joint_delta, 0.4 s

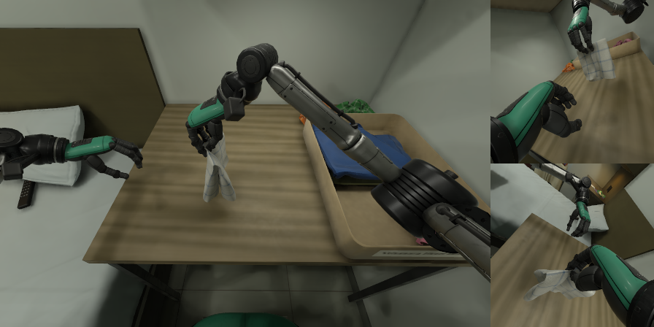R joints 69 14 -52 94 70 -83 -15, 478 84 963, 0 0 -100, 18 98 0, 0, tips 10 52 119, 24 54 125, 3 61 127, -13 52 122, -27 53 109. L joints 21 49 2 86 108 -80 -57, 489 311 880, 2 -48 -88, -52 75 -42, 31, tips 15 -23 124, 21 -70 125, 4 -70 125, -13 -71 122, -27 -72 109. Torso joints 225. Base. Head 0 39. Camera 149 0 1274, 68 0 -74, 0 -100 0

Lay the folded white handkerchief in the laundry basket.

R461590540586547476467500t508522487i496482491m502487493r500500500l500500500 L500500500499500500499501t500500500i500500500m500499500r500500500l500500500 B500500500
